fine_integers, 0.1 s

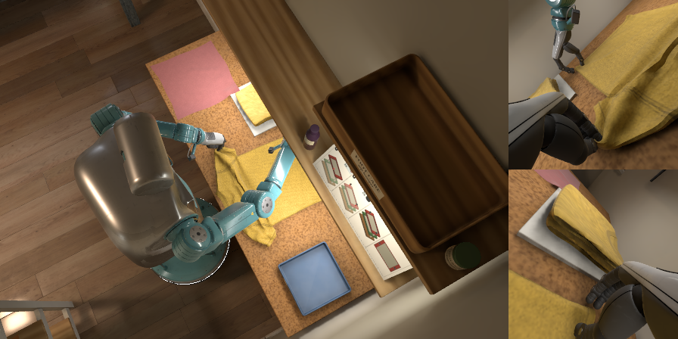R 626 -25 16, 14 -5 -99, 54 84 3, 32, tips 15 23 124, 21 69 125, 4 71 125. L 344 106 20, -1 -5 -100, -95 31 0, 0, tips 7 -50 120, 18 -52 125, 3 -55 126. Base. Camera 108 -497 1698, 17 25 -95, 81 -59 -1
62581,-2538,1605,8542,28687,-157,3222,1516,2298,12359,2082,6918,12470,406,7123,12478,34373,10590,2027,18224,-25112,451,0,707,-4963,11972,1788,-5217,12460,263,-5511,12606,0,0,0

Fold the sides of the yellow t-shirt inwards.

62582,-2534,1405,8547,28691,-122,2960,1558,2235,12418,2082,6901,12566,417,6977,12489,34399,10596,2023,18227,-25108,450,0,1775,-6685,11167,1962,-3585,11732,456,-4513,12060,0,1,1
